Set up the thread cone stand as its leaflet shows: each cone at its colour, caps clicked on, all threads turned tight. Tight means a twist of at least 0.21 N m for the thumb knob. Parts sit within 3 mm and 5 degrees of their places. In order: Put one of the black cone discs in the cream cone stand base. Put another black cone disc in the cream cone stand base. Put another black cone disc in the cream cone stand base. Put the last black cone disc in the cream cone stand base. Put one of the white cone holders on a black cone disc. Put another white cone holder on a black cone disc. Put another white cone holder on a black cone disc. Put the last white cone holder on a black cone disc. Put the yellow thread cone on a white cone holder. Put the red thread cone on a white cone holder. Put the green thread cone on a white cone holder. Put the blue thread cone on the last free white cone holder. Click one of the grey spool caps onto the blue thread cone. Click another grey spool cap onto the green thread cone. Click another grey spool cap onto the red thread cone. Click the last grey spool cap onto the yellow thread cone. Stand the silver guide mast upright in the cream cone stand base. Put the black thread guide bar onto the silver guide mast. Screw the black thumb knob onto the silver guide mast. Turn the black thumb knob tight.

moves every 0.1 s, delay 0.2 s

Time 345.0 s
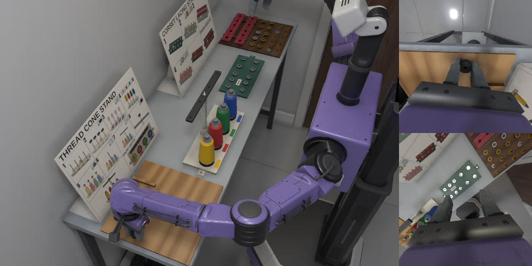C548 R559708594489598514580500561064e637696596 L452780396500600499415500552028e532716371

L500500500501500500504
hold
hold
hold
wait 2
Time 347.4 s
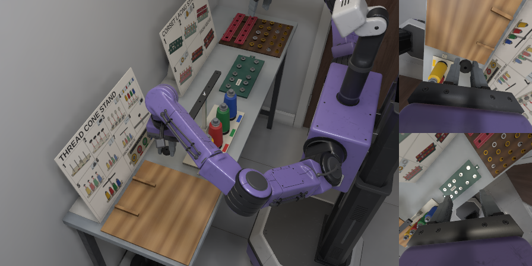C548 R559708594490598514580500561064e637696596 L478737447500600499402500522028e530698383

L532467559501491499500
L531467559501491500500
L532467559501491500500
L531467559501491500500
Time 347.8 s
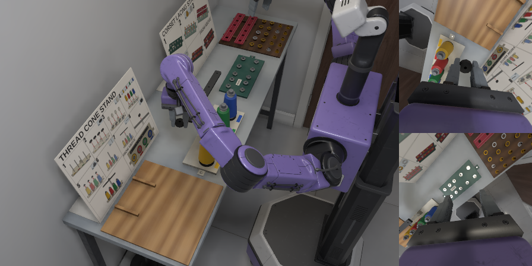C548 R559708594490598514580500561064e637696596 L488726466500600499401500511028e528691395

L531467559500491500500
L531470557500491500500
L528486552500490500500
L524504544501490500500
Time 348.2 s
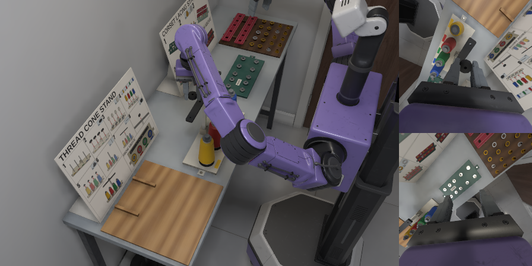C548 R559708594490598514580500561064e637696596 L498715485500600499400500501028e529684411

L515520529501492500500
L508524515501495500500
L502519505501497500500
L501511501
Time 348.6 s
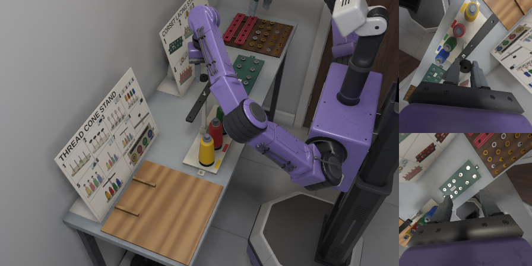C548 R559708594489598514580500561064e637696596 L506713500500600499401500490028e530683424

hold
hold
hold
hold
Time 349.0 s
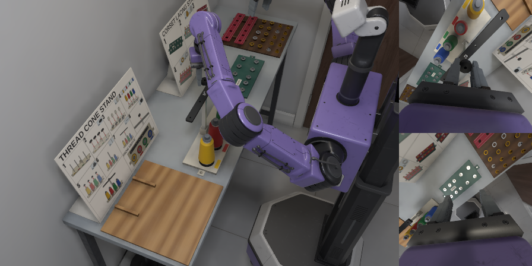C548 R559708594489598514580500561064e637696596 L507718502500600500401500487028e528685424

hold
L499507499
L498514499
L498520499
L499521499
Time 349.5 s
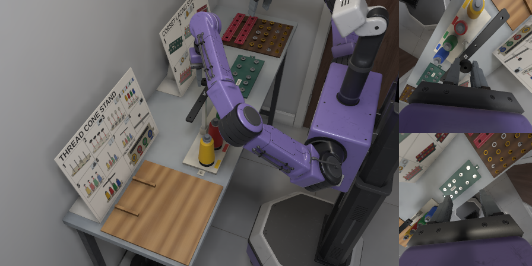C548 R559708594489598514580500561064e637696596 L507719502500600500401500487028e528685423

L500518500
L501514500
L500511500
L500510500
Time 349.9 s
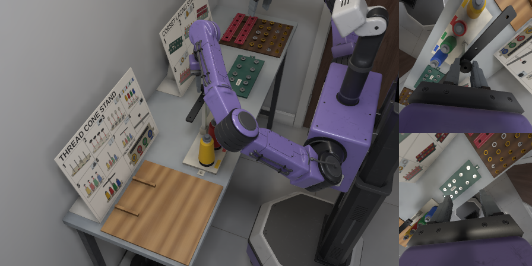C548 R559708594489598514580500561064e637696596 L506726501500600500401500487028e526688422

hold
hold
hold
L500501500500524500500
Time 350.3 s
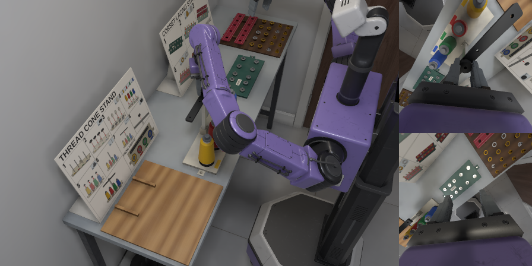C548 R559708594489598514580500561064e637696596 L506729501500600500401500487028e525690421

L500501500500548500500
L500501500500567500500
L500501500500573500500
L500501500500575500500
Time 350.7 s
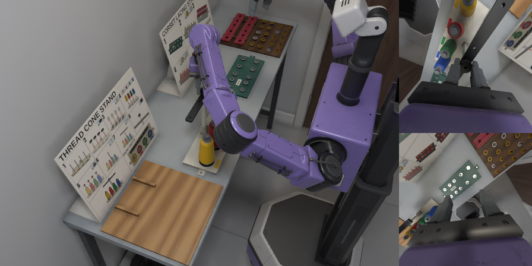C548 R559708594489598514580500561064e637696596 L506729501500600500401500517027e525690421

L499501500500576500500
L499501500500577500500
L500501500500577500500
L500501501500577500500
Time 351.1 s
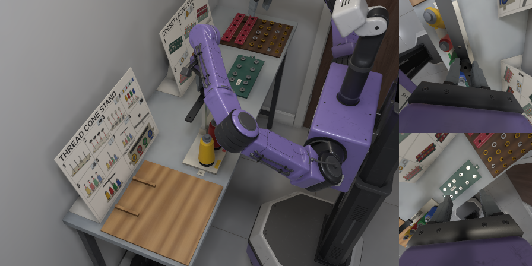C548 R559708594489598514580500561064e637696596 L506729501500600500447500585027e526689421

L500501501500576500500
L500501501500576500500
R500500500 L500501500500576500500
L500501500500577500500
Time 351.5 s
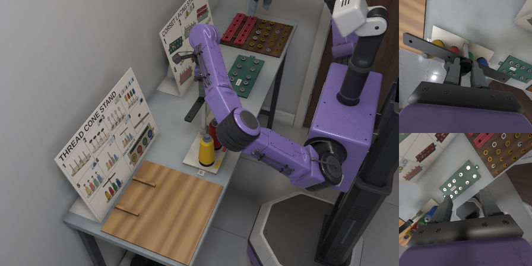C548 R559708594489598514580500561064e637696596 L506729502500600500519500598027e526687421

L500501500500577500500
L500501500500577500500
L500501500500576500500
L500501500500576500500
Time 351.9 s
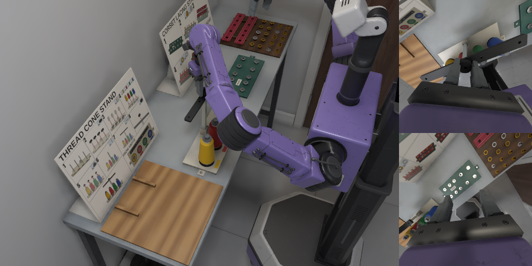C548 R559708594489598514580500561064e637696596 L506729502500600500592500540027e527687421

L500501500500576500500
L500501500500576500500
L500501500500577500500
L500501499500577500500
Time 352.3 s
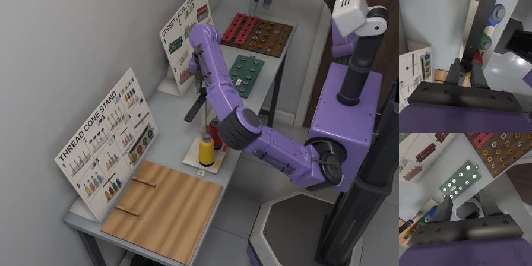C548 R559708594489598514580500561064e637696596 L506729502500600500590500457027e527686421

L500501499500573500500
L500501499500552500500
L500501500500529500510
hold
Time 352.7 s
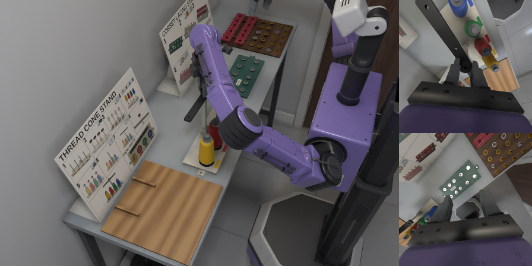C548 R559708594489598514580500561064e637696596 L506729501500600500538500407027e528685421

hold
L500500500500501500500
L500499500500496500500
L500499500500476500500
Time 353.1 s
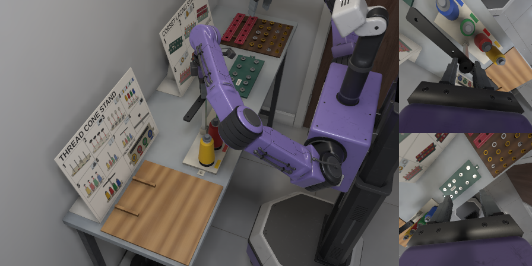C548 R559708594489598514580500561064e637696596 L506729501500600500513500401037e528685421

L499499500500453500500
L499499500500435500500
L499499500500427500500
L500500500500425500500
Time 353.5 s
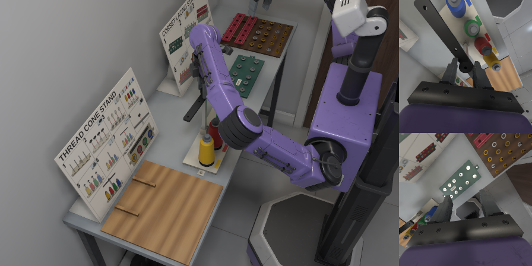C548 R559708594489598514580500561064e637696596 L506729502500600500542500409037e528685421

L500500500500424500500
L500500499500424500500
L500500499500424500500
L500500499500424501500
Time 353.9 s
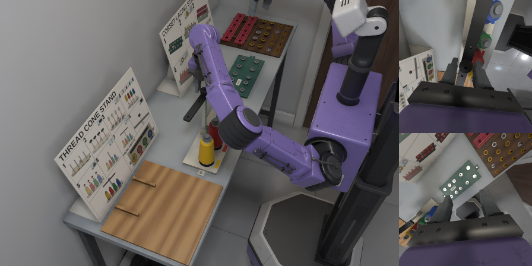C548 R559708594489598514580500561064e637696596 L506729502500600500595500470037e528686421

L500500500500424501500
L500500500500423501500e497504500
L500500500500423500500
L500500500500423500500
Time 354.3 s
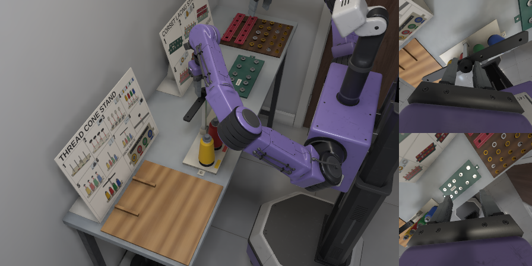C548 R559708594489598514580500561064e637696596 L506729501500600500585500552037e527686421

L500500500500424500500
L500500500500424500500
L501500500500424500500
L500500500500424500500
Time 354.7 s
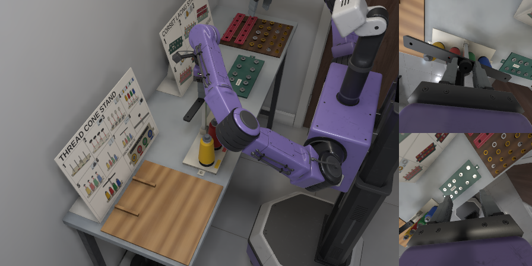C548 R559708594489598514580500561064e637696596 L506729501500600500516500599037e526687421

L500500500500424500500
L500500500500424500500
L500500500500423500500
L500500500499423500500
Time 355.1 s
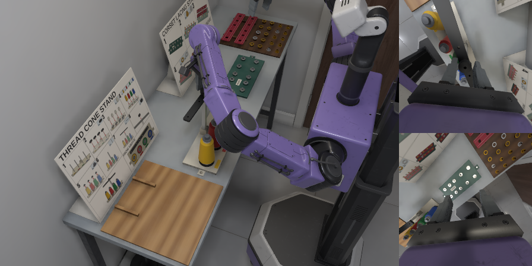C548 R559708594489598514580500561064e637696596 L506729502500600500436500577037e526688421

L500500500499427500500
L500500500500448500500
L501500500500471500500
hold
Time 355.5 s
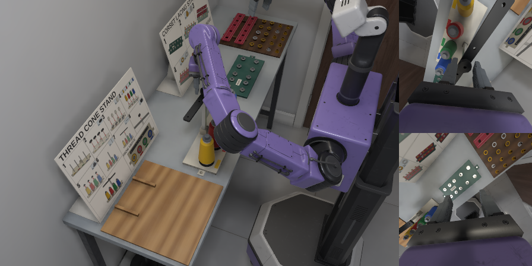C548 R559708594489598514580500561064e637696596 L506729502500600499400500504037e525689422

hold
hold
hold
L500500500500500500495
hold
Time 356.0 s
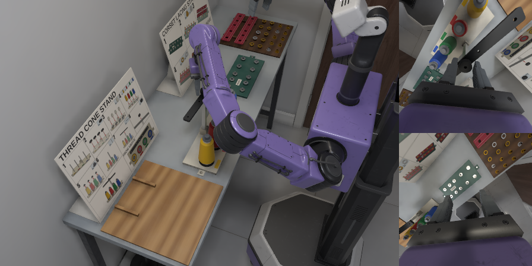C548 R559708594489598514580500561064e637696596 L506729502500600500401500487037e525690421

L500500499500500500495
hold
L500500499500500500496
hold
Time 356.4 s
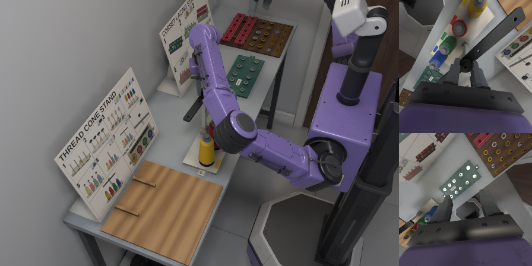C548 R559708594489598514580500561064e637696596 L506729502500600500401500487028e525690421

L500500500500513500500
L500500500500535500500
L500500500500557500500
L500500500500570500500
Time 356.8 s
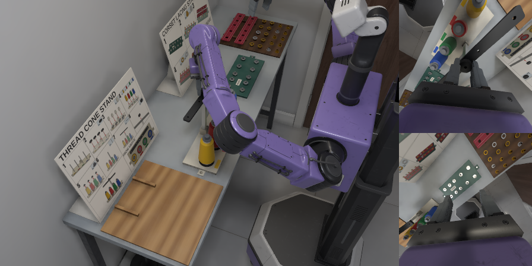C548 R559708594489598514580500561064e637696596 L506729501500600500400500494027e525690421

L500500500500575500500
L500500500500576500500
L500500500500576500500
L500500500500576500500
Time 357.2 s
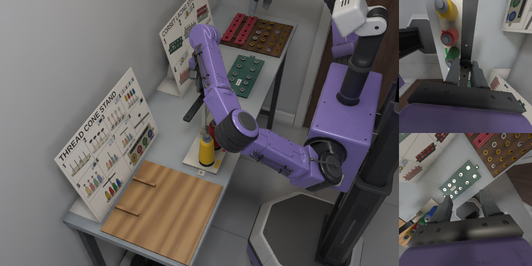C548 R559708594489598514580500561064e637696596 L506729501500600499423500564027e526689421

L500500500500576500500
L500500500500576500500
L500500500500577500500
L500500500500577499500
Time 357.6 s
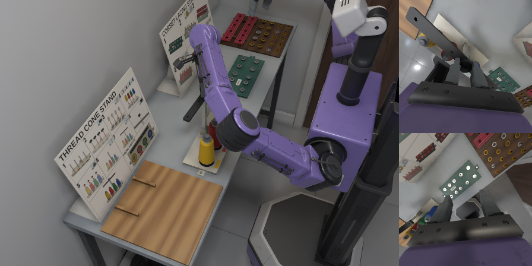C548 R559708594489598514580500561064e637696596 L506729501500600499487500599027e526687421

L500500500500577499500
L500500500500576499500
L500500499500576500500
L500500499500576500500
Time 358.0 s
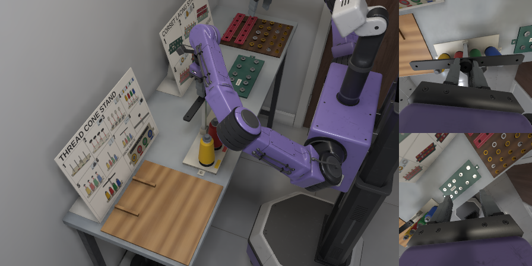C548 R559708594489598514580500561064e637696596 L506729502500600500574500567027e527687421

L500500499500576500500
L500500500499577500500
L500500500499577500500
L500500500499577500500
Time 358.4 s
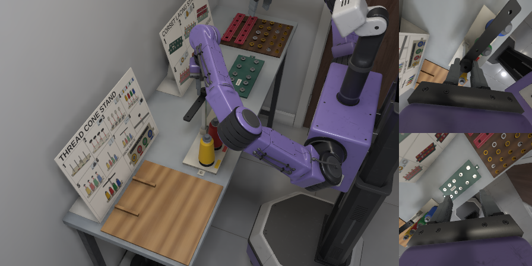C548 R559708594489598514580500561064e637696596 L506729501500600500599500488027e527686421

L500500500500576500500
L500500499500576500500
L500500499500563500500
L500500500500541500500
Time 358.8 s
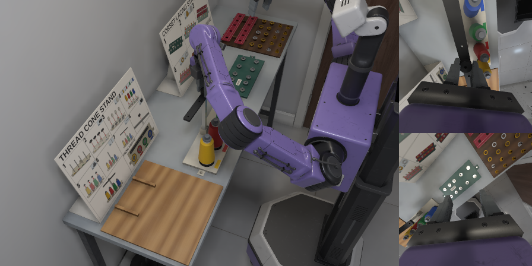C548 R559708594489598514580500561064e637696596 L506729502500600500556500417027e528685421

L500500500499520500510
hold
hold
L500500500500500500500
